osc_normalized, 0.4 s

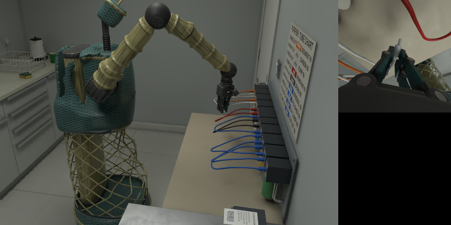R 733 -91 1004, -7 11 -99, -83 -55 -1, 13. Base. Camera 673 -1685 1688, -14 90 -41, 99 15 0

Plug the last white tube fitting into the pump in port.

[0.072, -0.022, 0.467, -0.152, -0.150, 0.628, 1.00, 0.000, 0.000, 0.000]
